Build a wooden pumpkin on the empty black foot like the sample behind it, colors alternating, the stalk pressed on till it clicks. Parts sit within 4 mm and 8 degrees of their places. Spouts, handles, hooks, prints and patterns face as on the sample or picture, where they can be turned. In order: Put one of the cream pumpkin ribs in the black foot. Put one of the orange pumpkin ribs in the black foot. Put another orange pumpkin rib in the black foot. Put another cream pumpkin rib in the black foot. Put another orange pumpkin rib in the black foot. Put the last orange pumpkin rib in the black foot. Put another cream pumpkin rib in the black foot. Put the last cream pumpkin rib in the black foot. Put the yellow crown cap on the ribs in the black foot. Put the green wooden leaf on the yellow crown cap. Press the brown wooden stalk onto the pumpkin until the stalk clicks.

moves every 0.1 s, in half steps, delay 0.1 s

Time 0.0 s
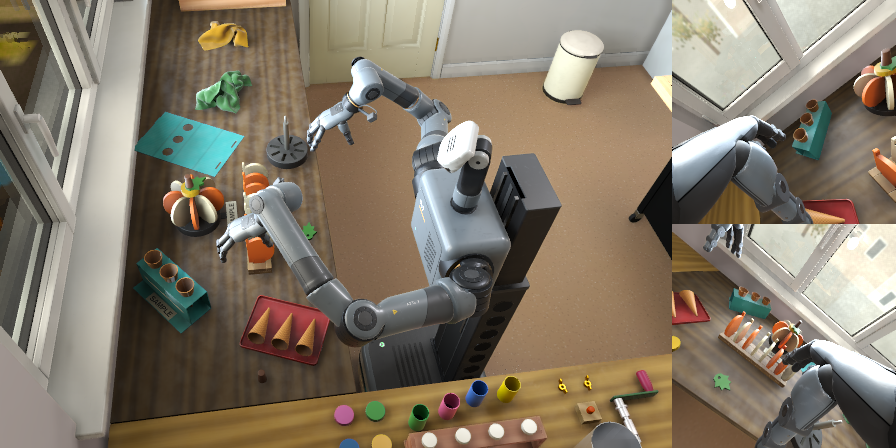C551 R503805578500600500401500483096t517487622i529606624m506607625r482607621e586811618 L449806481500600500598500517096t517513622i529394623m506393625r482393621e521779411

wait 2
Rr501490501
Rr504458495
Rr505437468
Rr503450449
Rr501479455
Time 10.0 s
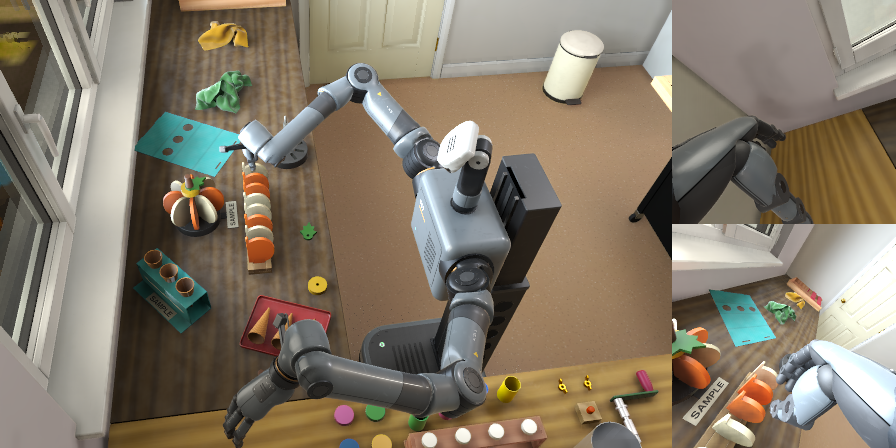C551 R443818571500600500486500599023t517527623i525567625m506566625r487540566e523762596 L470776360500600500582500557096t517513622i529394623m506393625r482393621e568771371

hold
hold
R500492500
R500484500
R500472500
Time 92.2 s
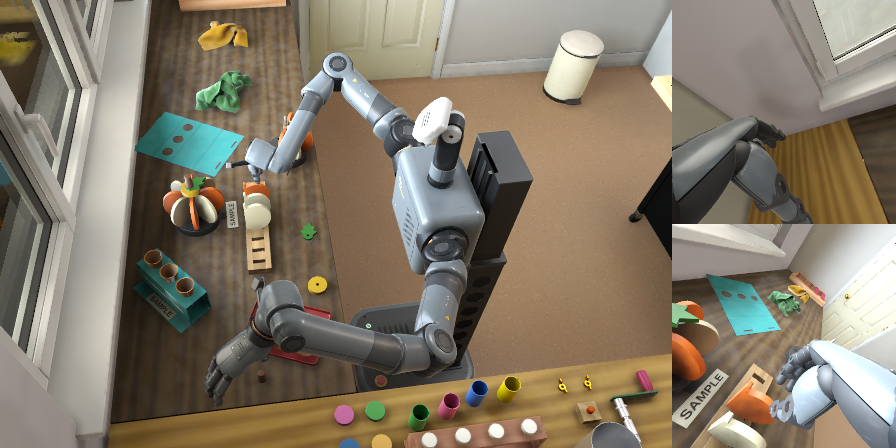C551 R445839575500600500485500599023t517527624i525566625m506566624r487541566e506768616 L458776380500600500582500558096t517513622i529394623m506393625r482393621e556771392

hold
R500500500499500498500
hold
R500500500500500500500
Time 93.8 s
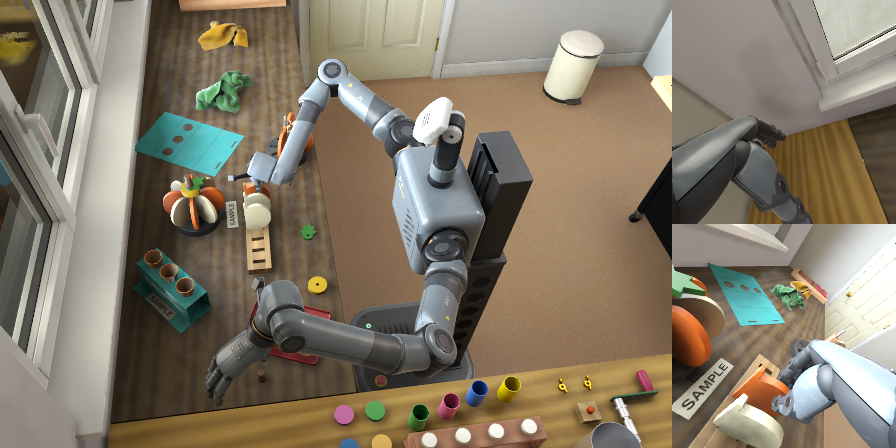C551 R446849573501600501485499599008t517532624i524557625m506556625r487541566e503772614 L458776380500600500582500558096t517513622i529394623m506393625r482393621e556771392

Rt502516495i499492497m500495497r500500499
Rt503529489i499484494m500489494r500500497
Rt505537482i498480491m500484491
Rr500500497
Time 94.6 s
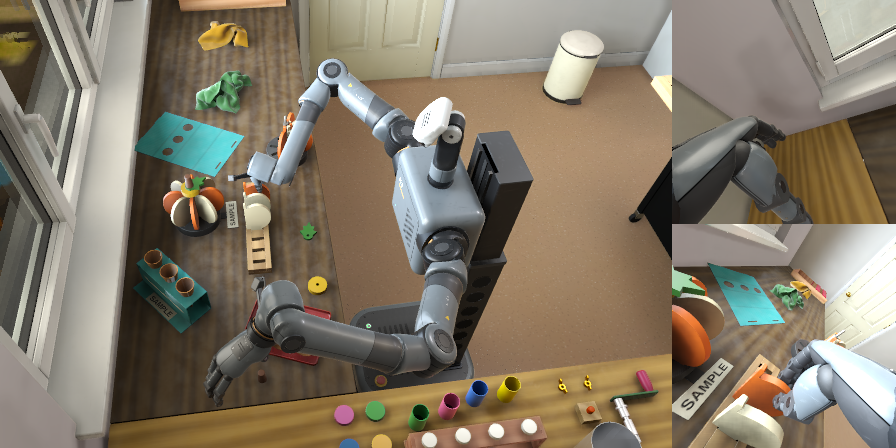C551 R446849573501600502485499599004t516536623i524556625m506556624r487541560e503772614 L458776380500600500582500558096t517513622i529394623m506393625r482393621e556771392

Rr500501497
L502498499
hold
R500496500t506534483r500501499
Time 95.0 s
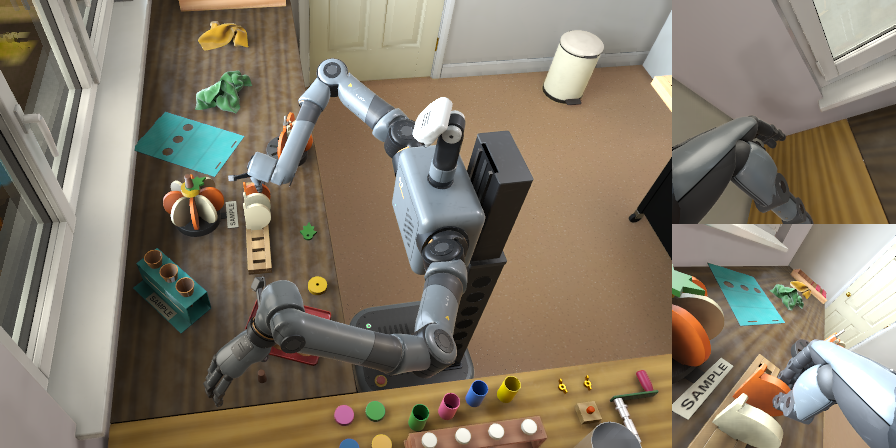C551 R446848573501600502485499599004t516536623i524556625m506556624r487542558e503772614 L458776379500600500582500558096t517513622i529394623m506393625r482393621e556771392

R500488500
R500474500500498500500
R500460500500490500500 L501500502
R501450506500476500500 L501500502
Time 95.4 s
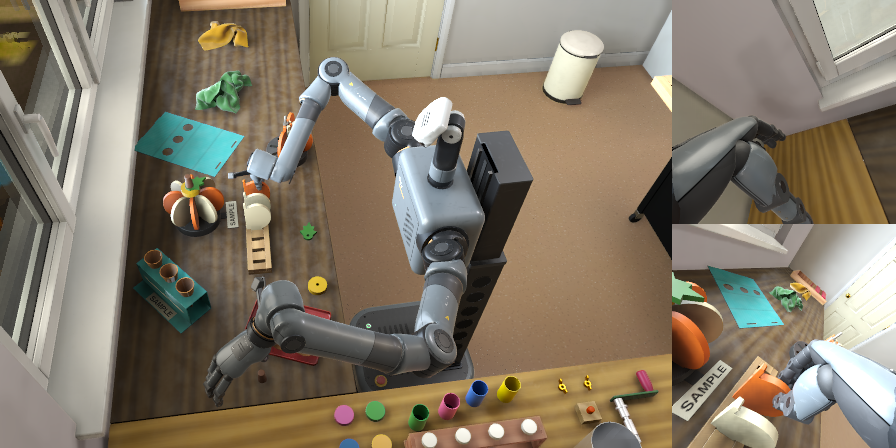C551 R446843573501600502482499598004t516536623i524556625m506556624r486542557e505770615 L458776380500600500582500558096t517513622i529394623m506393625r482393621e556771392

R500444519501460502500
R501448535499448503500
R501456551498442501500
R499462562500438500500
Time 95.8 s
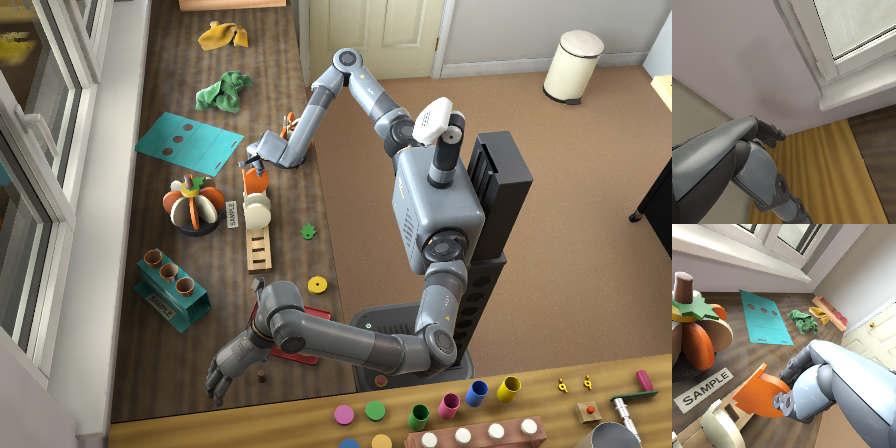C551 R446832580500600501448499585004t516536623i524556625m506556624r486542557e519767625 L458776380500600500582500558096t517513622i529394623m506393625r482393621e556771392

R499464567501436502500
R499466567499436503500
R499470567501438502500
R498476569501438502500 L502500499
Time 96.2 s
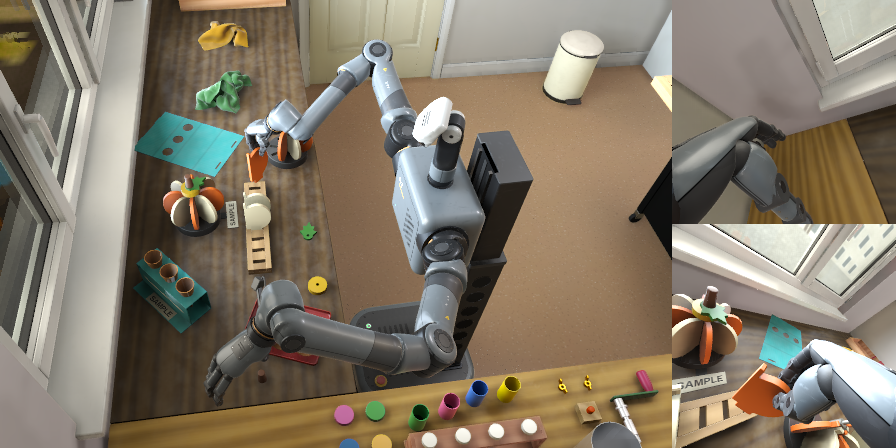C551 R445825595500600501414499551004t516536623i524556625m506556624r486542557e542768635 L458776380500600500582500558096t517513622i529394623m506393625r482393621e556771392

R498482572500438500500
R497486575500436500500e566510508
R496488573501436502500e548512505
R497490575501438502500e530510503
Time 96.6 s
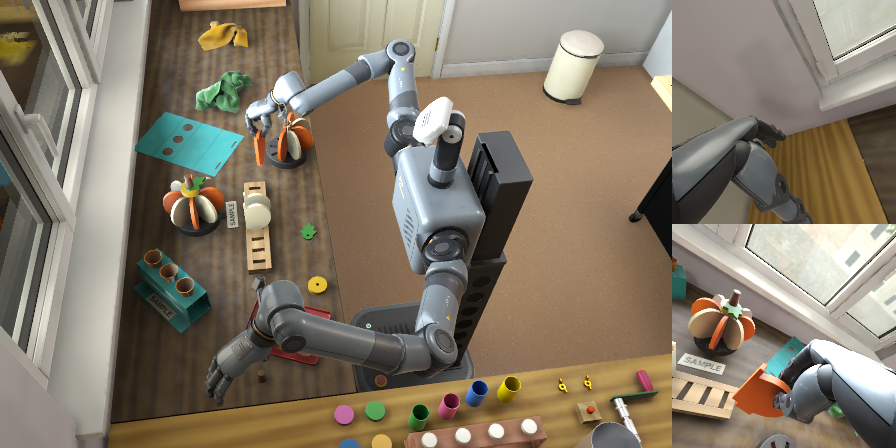C551 R445823611500600501400500505004t516536623i524556625m506556624r486542557e556769637 L459776380500600500582500558096t517513622i529394623m506393625r482393621e556771391

R500492575501438502500
R498494572501438502500
R499500574500436500500 L498500501
R498508572502436499500
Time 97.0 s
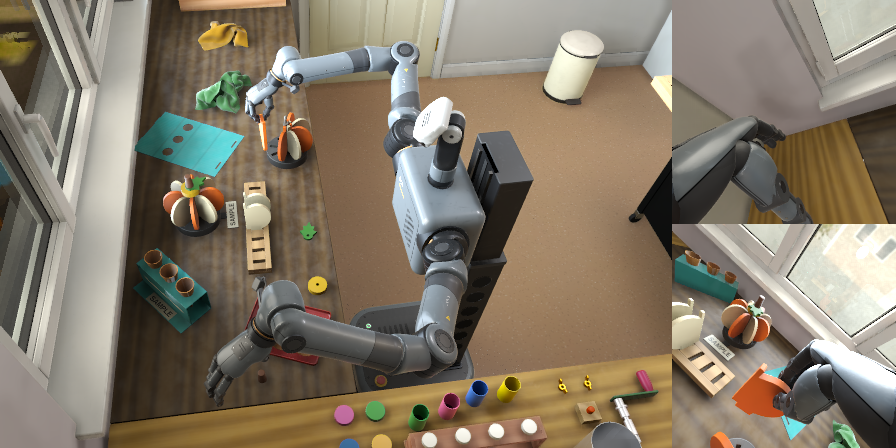C551 R445822628500600500409500459004t516536623i524556625m506556624r486542557e555770637 L459776380500600500582500558096t517513622i529394623m506393625r482393621e556771392

R496516569501436502500
R495522564501436502500 L501500497
R499526562502436499500
R500534549502438499500
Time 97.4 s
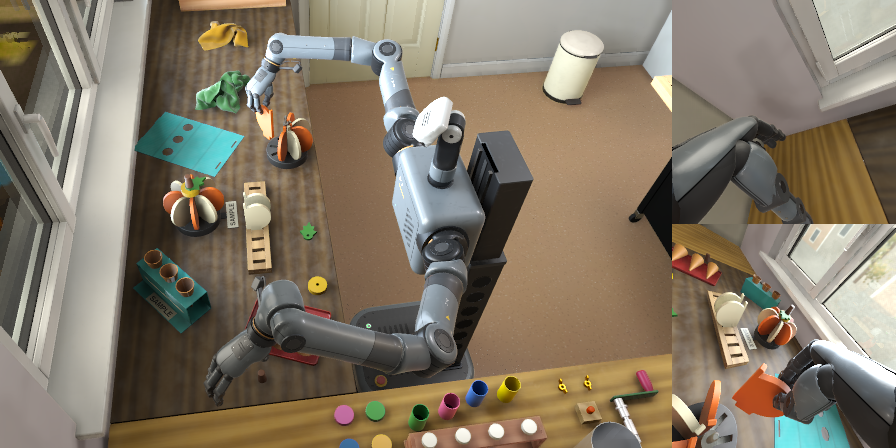C551 R445827642501600500439500421004t516536623i524556625m506556624r486542557e539768634 L459776380500600500582500558096t517513622i529394623m506393625r482393621e556771392

R503548531501438502500
R505558516501446502500
R510562508501458502500 L501500502
R509552504501472502500
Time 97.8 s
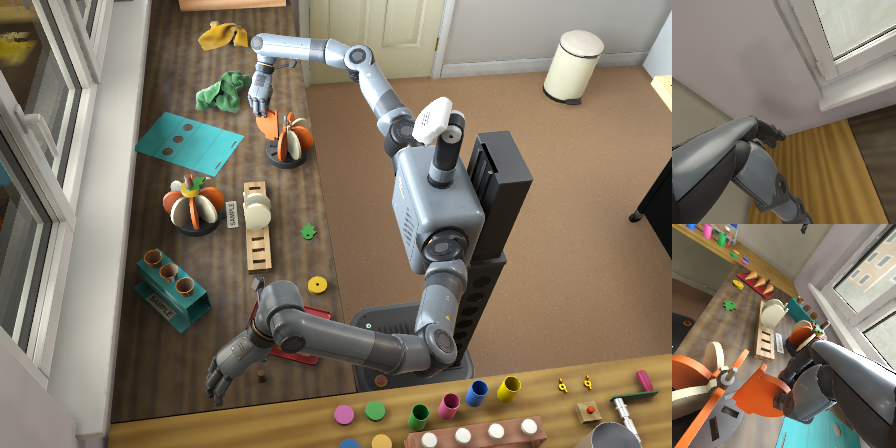C551 R447840647500600500478500402004t516536623i524556625m506556624r486542557e521771628 L458776380500600500582500558096t517513622i529394623m506393625r482393621e556771391

R507534500
R504516500502496499500 L500498500
R503504501
hold
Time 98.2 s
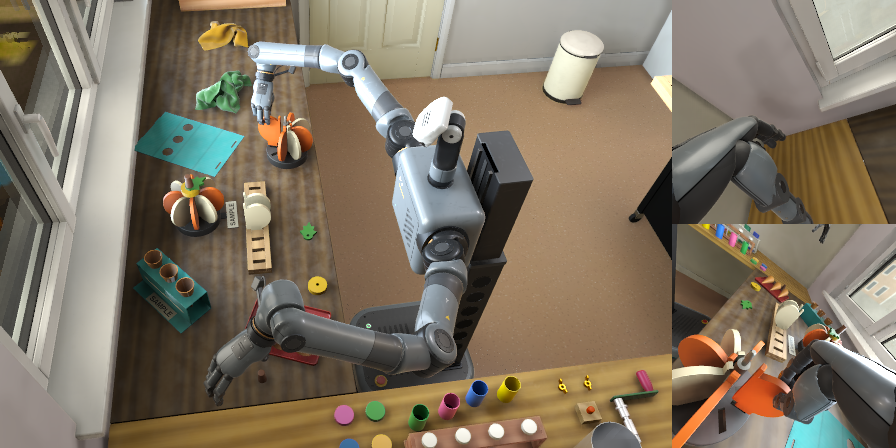C551 R447843647500600500482500402004t516536623i524556625m506556624r486542557e519773628 L458776380500600500582500558096t517513622i529394623m506393625r482393621e556771392

hold
hold
R502500499500502500500e504504507 L502500499
R504502500499502498500e509506506
R506504499499502498500e506504506
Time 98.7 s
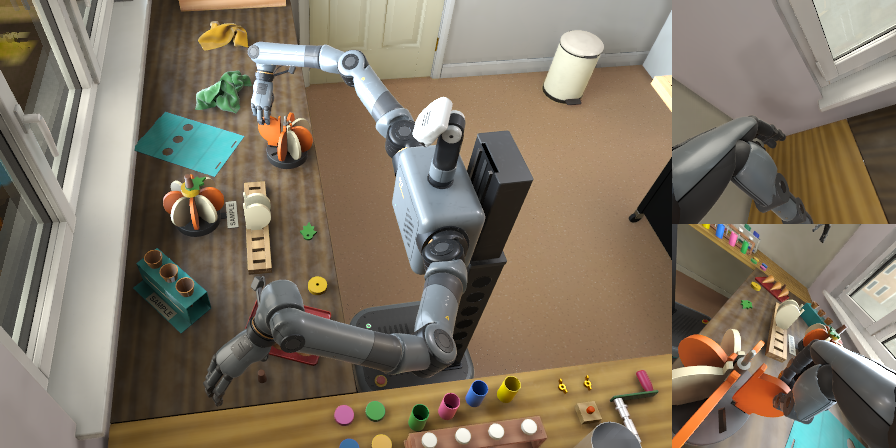C551 R448843647501600500481500402004t516536623i524556625m506556624r486542557e520774628 L458776380500600500582500558096t517513622i529394623m506393625r482393621e556771392

R504504500501502497500e505504504
R502506499501502497500 L502500499
R501508497
R502508499
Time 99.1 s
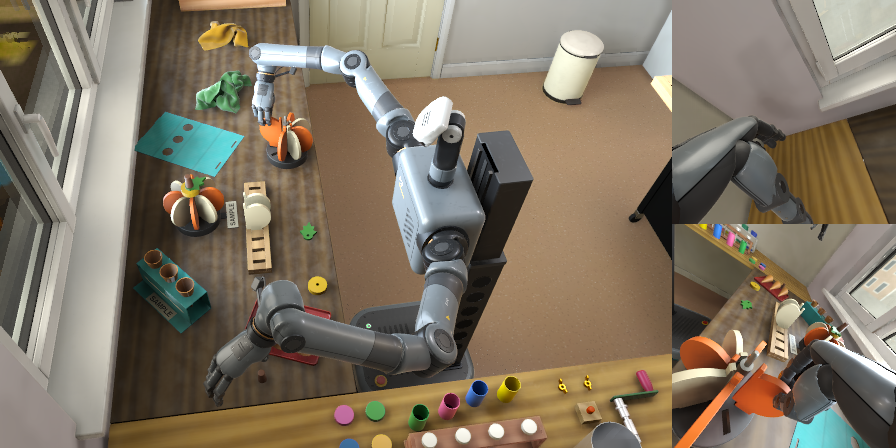C551 R448845647502600500479500402004t516536623i524556625m506556624r486542557e521774629 L458776380500600500582500558096t517513622i529394623m506393625r482393621e556771391

R500508500
R500510500
R500510500
R501508502 L498500501
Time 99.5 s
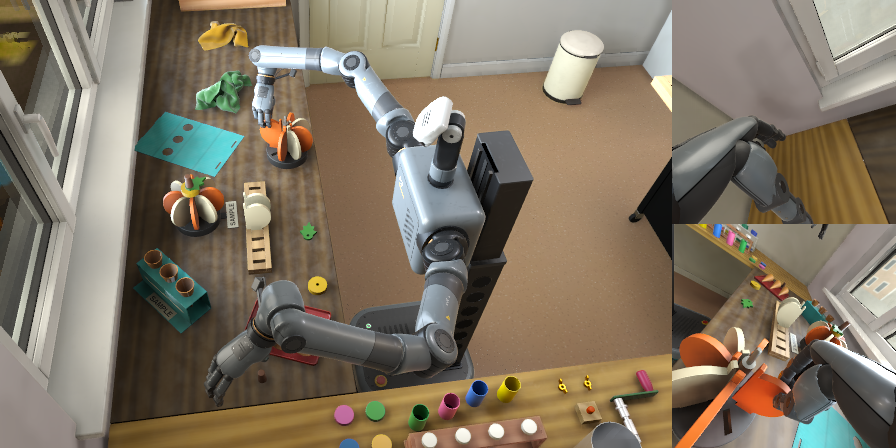C551 R448847647502600500479500402004t516536623i524556625m506556624r486542557e520775629 L458776380500600500582500558096t517513622i529394623m506393625r482393621e556771391

R501508502
R501508502
R500508500
R500504500
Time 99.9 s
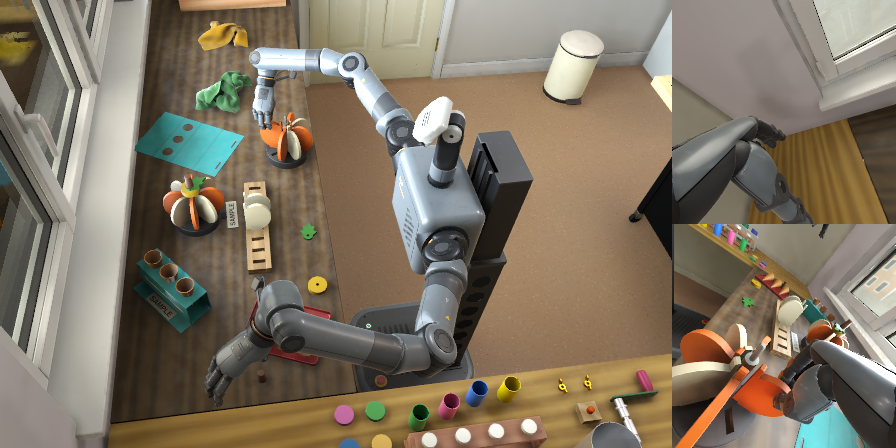C551 R448849647502600500480500402004t516536623i524556625m506556624r486542557e520776629 L458776380500600500582500558096t517513622i529394623m506393625r482393621e556771392

hold
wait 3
Rt503518493i499488495m500492496
Rt500501500i500499500m500499500
R501500502t500499500i500501500m500501500
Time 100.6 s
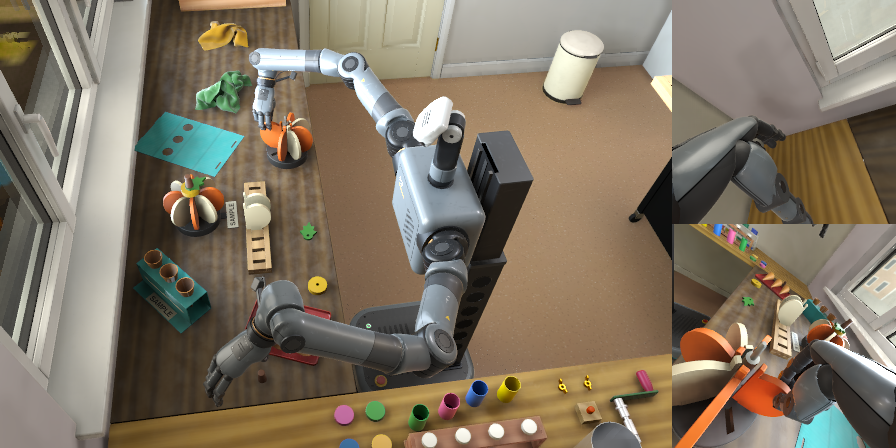C551 R448849647502600500480500402006t516534623i524556625m506557624r486542557e520776629 L458776380500600500582500558096t517513622i529394623m506393625r482393621e556771392

Rt500499500i500502500m500502500
R500500500t500499500i500502500m500502500
Rt500498500i500503500m500503500
Rt500494500i501508500m500506500r500499504
Rt501496500i501506500r500499505
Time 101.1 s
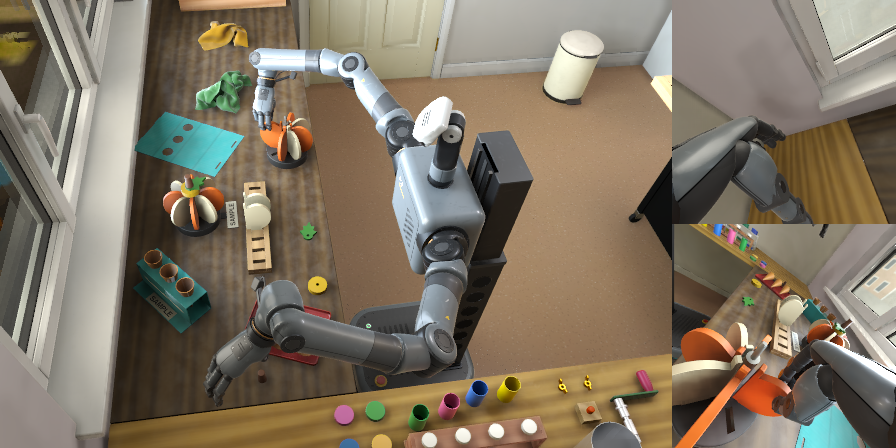C551 R448849647502600500479501402012t516532624i525560625m506560624r486542557e520776629 L458776380500600500582500558096t517513622i529394623m506393625r482393621e556771392

Rr500499505
R499492498r500499505 L502500499
R499480498r500499504
R502456499r500499503
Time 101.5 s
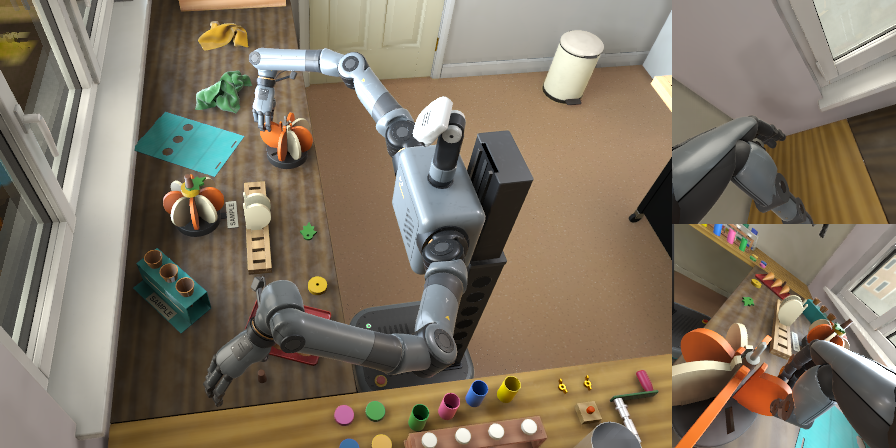C551 R448847647502600500479500402020t517528624i525565625m506565624r487540565e520775629 L458776380500600500582500558096t517513622i529394623m506393625r482393621e556771391

R501436494i500500499r500500502
R502428477500498500500
R501428457500494500500m500501500
R503438432500492500500
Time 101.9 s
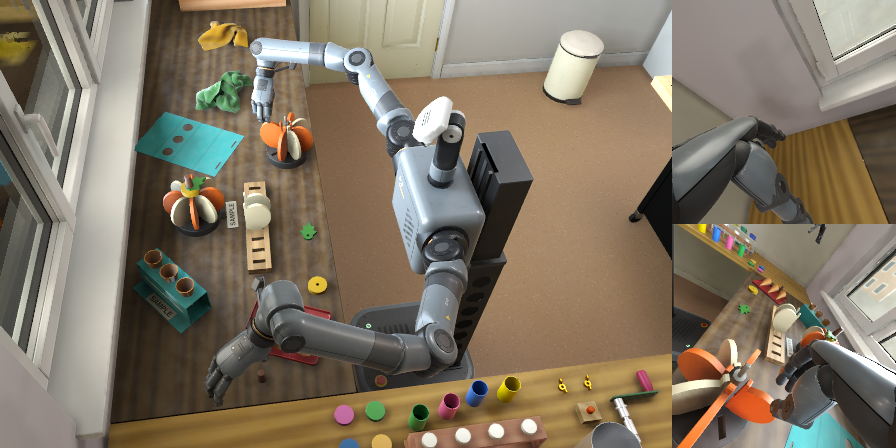C551 R448834643502600500480500402020t517528624i525565624m506565624r487540567e526770631 L458776380500600500582500558096t517513622i529394623m506393625r482393621e556771391

R502450412500490500500
R503458402500488500500
R502462397500488500500
R504470396498490501500
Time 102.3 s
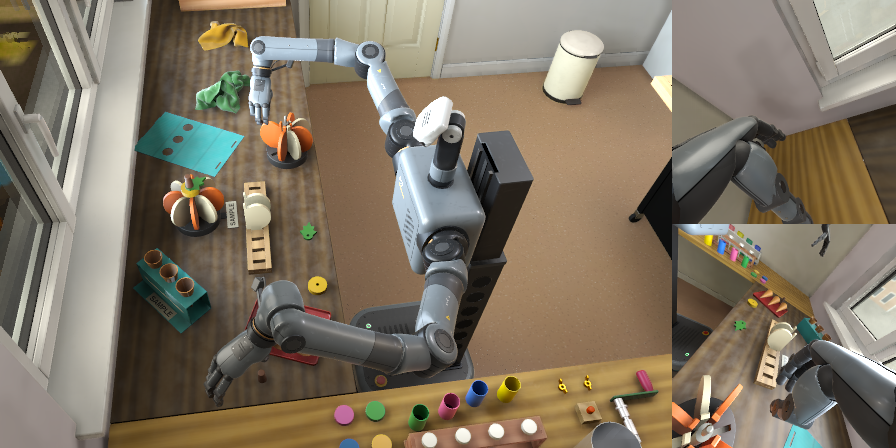C551 R448824624502600501488501401021t517528624i525565624m506566624r487540567e532767632 L458776379500600500582500558096t517513622i529394623m506393625r482393621e556771391

R504478396498490501500i500501500
R504486396499490498500
R503488395497488499500
R502490393498488501500 L498500501
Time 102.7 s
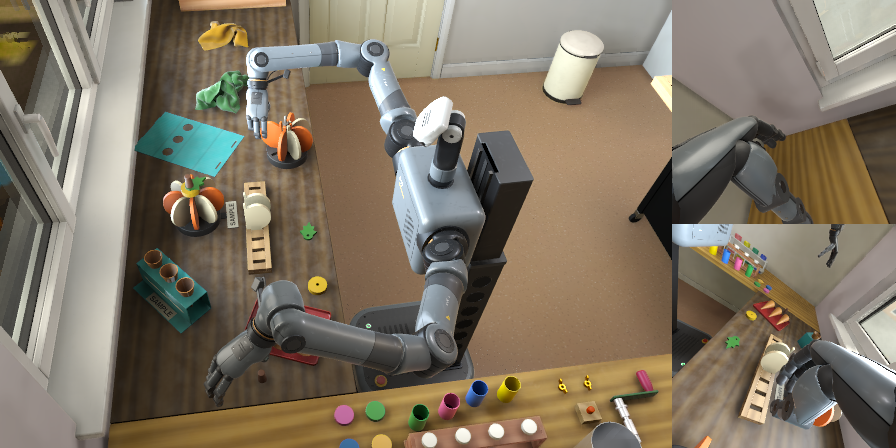C551 R449819597501600500498500400021t517528624i525566624m506566624r487540567e532766632 L458776380500600500582500558096t517513622i529394623m506393625r482393621e556771391

R502492393500490500500t500499500
R502498393498490501500
R503506395498488501500e465494482
R503514395498488501500e460492478
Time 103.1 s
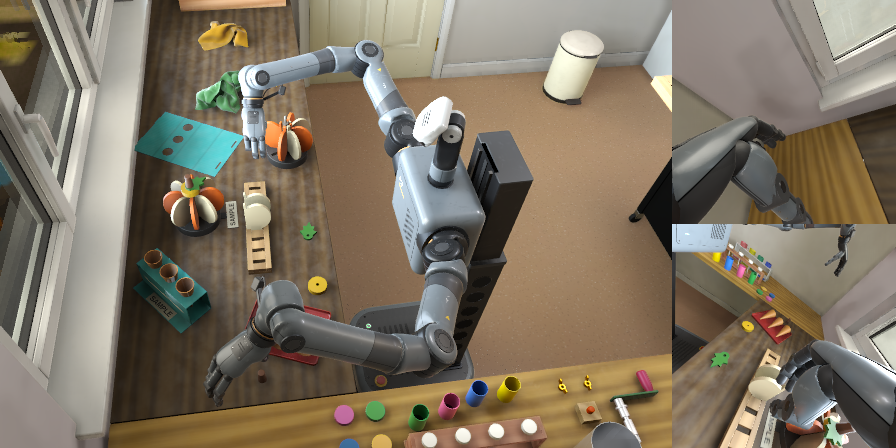C551 R449818577501600501505501400022t517527624i525566624m506566624r487540567e525765628 L458776380500600500582500558096t517513622i529394623m506393625r482393621e556771392

R502520397498490501500m500501500e459496476
R502536409498492501500e459502476
R502548428498492501500
R501562457 L501498502
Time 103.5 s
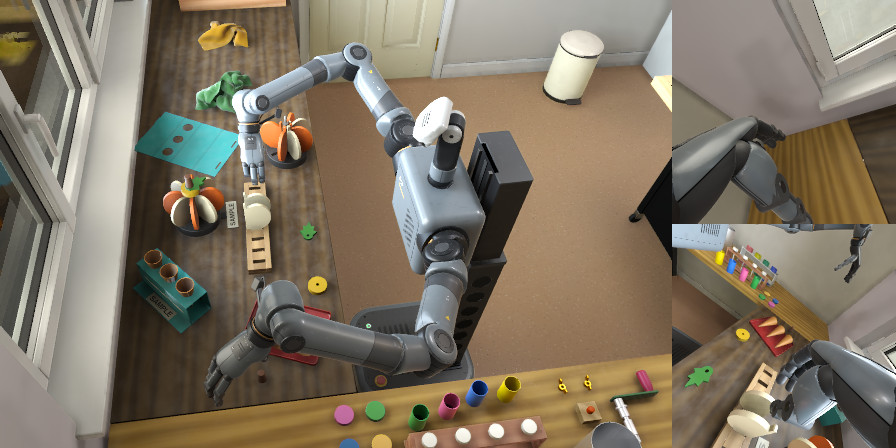C551 R449826553500600500513500401022t517527624i525566624m506567624r487540567e516766623 L458776379500600500582500558096t517513622i529394623m506393625r482393621e556771392

R499572484
R501560497
R500536500
R501516502500500500500
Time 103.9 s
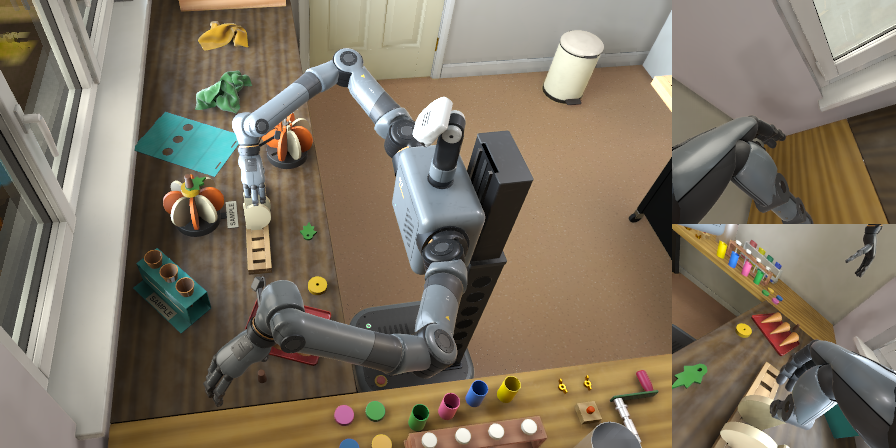C551 R449838551500600500514500401022t517527624i525566624m506567624r487540567e513769622 L458776380500600500582500558096t517513622i529394623m506393625r482393621e556771392

hold
R500500500
R499500498 L502500499
hold
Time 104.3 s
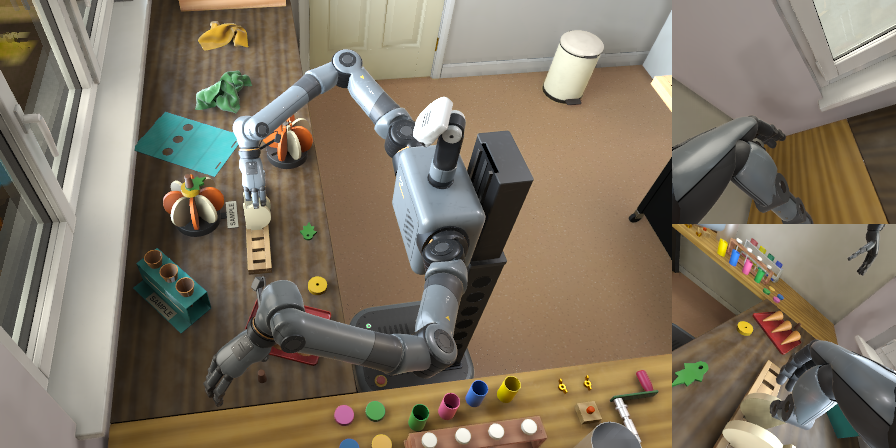C551 R449839551500600500514500401022t517527624i525566624m506567624r487540567e513769622 L458776380500600500582500558096t517513622i529394623m506393625r482393621e556771392

R498504501
R497510502
R497518502
R497524502502498499500
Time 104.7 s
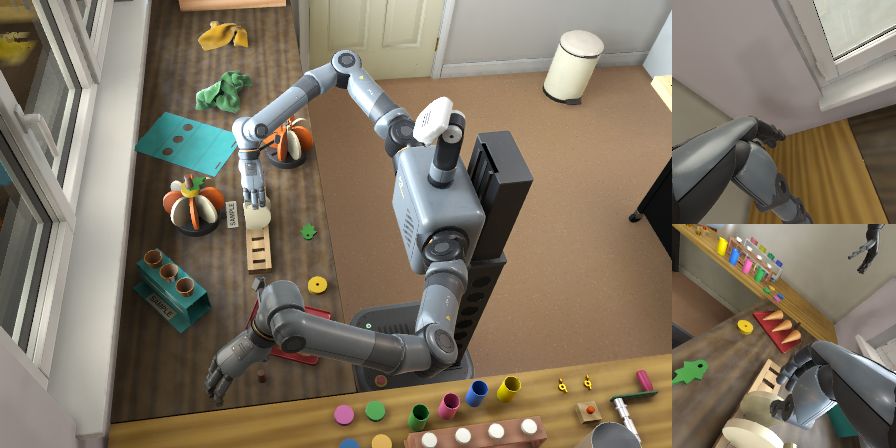C551 R448841551500600500514500401022t517527624i525566624m506567624r487540567e512770622 L459776380500600500582500558096t517513622i529394623m506393625r482393621e556771391

R497532502
R498534501500500500500t500502500i500499500m500498500e492504495
R500528500t500505500i500496500m500495500
R501520502
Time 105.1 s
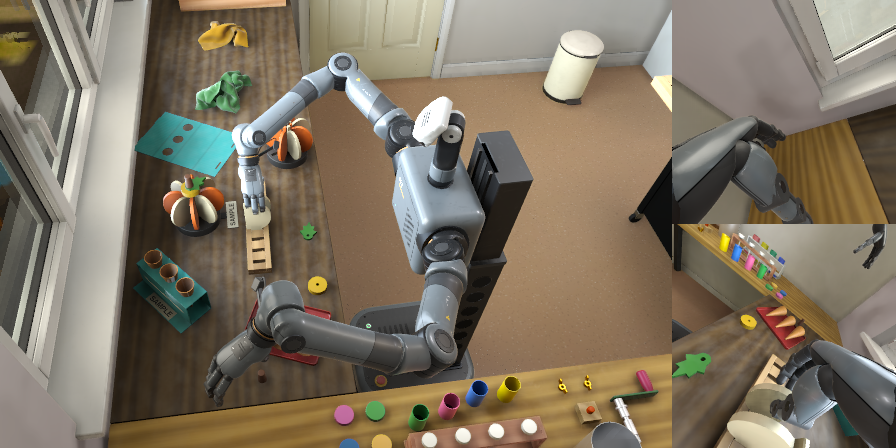C551 R448848552501600501515501401019t517529624i525565624m506564625r487540567e510771621 L458776380500600500582500558096t517513622i529394623m506393625r482393621e557771391

R501512502t500504500i500496500m500495500 L500500500
Rt500504500i500496500m500495500
Rt500504500i500496500m500495500
Rt500504500i500496500m500495500
